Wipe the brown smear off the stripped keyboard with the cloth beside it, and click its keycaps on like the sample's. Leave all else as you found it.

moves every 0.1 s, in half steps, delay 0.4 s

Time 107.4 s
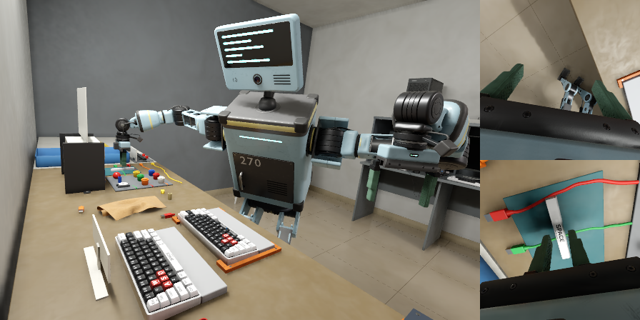C512 R348588574500600500562500422027e420515595 L596546387500600500400500508110e655517430

hold
hold
R500498500500500500487
hold
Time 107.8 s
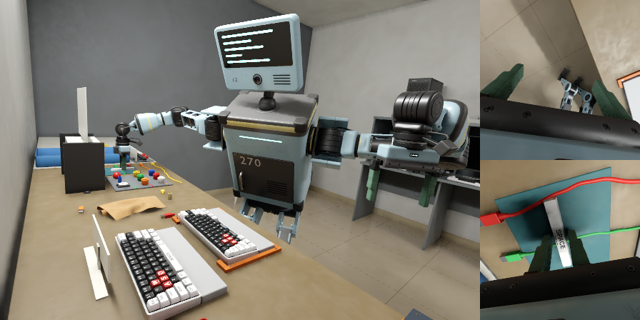C512 R348594575500600500562499422027e419516594 L596546387500600500400500508110e655517430

R500500500
hold
hold
R500492500500500500496
R500484500
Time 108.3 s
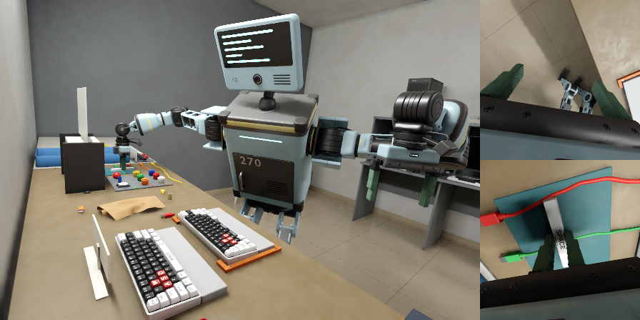C512 R348594574500600499562499422017e419516594 L596546387500600500400500508110e655517430

R500470500e507498505
R500462500
R500474500
hold
hold
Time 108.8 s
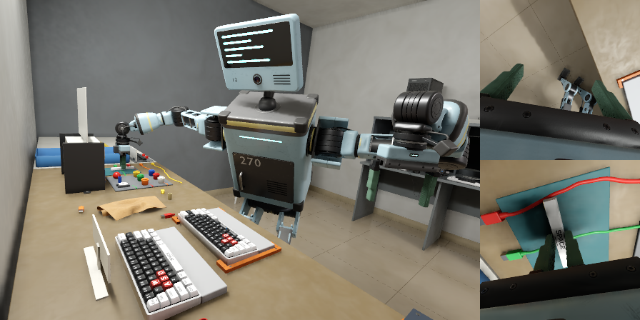C512 R348592574500600500562500422017e419515595 L596546387500600500400500508110e655517430

hold
hold
R514480486500482502500
R529460467500462502500
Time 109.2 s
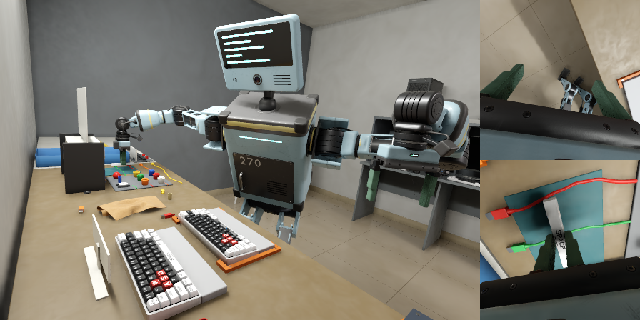C512 R348587574500600500562499422017e420515595 L596546387500600500400500508110e655517430

R544460448502446500500e521488515
R556474432502434498500e518494513
R564488420500430498500e516492510
R567496414500432500500e509494505
R566500412500432500500e502500502
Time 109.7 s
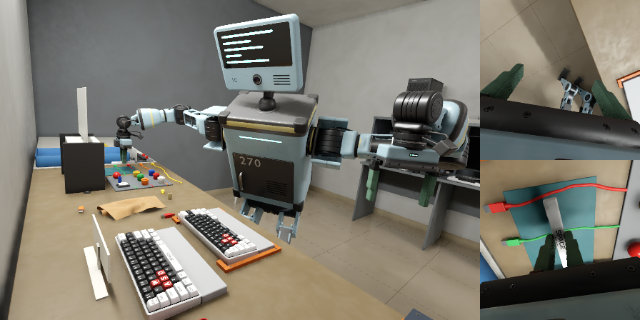C512 R351583571499600500573500431017e423513597 L596546387500600500400500508110e655517430

R566500412500432498500e493504497
R567502414500434498500e487504492
R568502412500434498500e479502485
R567500414500434500500e472508478
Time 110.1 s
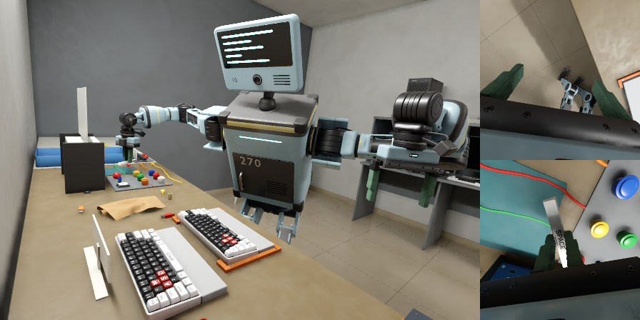C512 R364579554500600500597500476017e426511599 L596546387500600500400500508110e655517430

R567500414500434500500e468512477
R567500414500434498500
R568502412500434498500
R567502414500434500500
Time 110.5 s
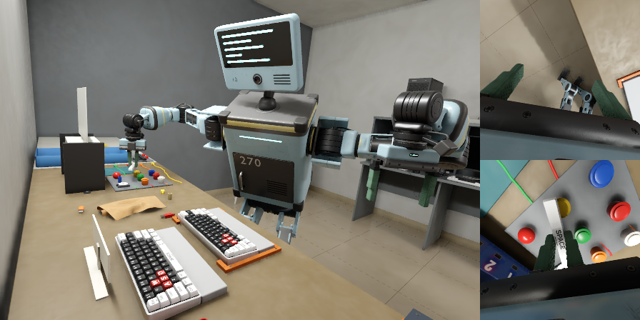C512 R379579535500600500596500527017e423512597 L596546387500600500400500508110e655517430

R569500416500432500500
R571500415500432498500
R571500417500432498500
R574500419500432500500
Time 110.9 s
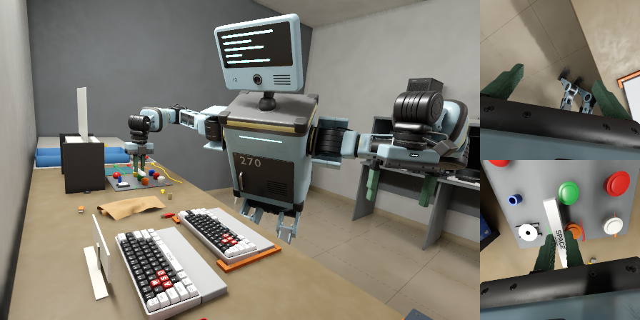C512 R394579516500600500571500571017e414514590 L596546387500600500400500508110e655517430

R574502421500432500500
R574502421500432498500
R578500420500432498500e464534378
R578500422498436500500e475528374
